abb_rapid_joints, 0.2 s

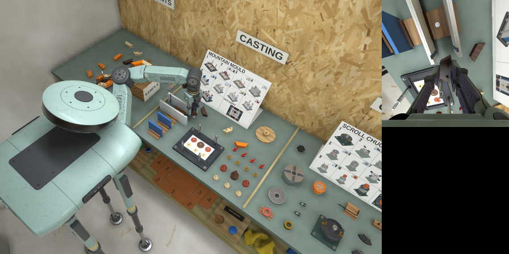R joints -47 111 73 106 65 99 -139, 660 -87 125, 0 -1 -100, 96 -27 1, 22. Torso joints 605. Base. Camera -159 -649 1318, 49 33 -81, 62 -78 5
MoveAbsJ [-46.9,110.7,73.4,106.5,65.3,98.5,-138.8], vmax, fine, tool0;
g_MoveTo 22.1;
Set_torso [605.3];
Set_base [0.0,0.0,0.0];

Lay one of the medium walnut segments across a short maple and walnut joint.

MoveAbsJ [-55.5,107.3,67.4,109.5,65.6,104.2,-117.3], vmax, fine, tool0;
g_MoveTo 12.8;
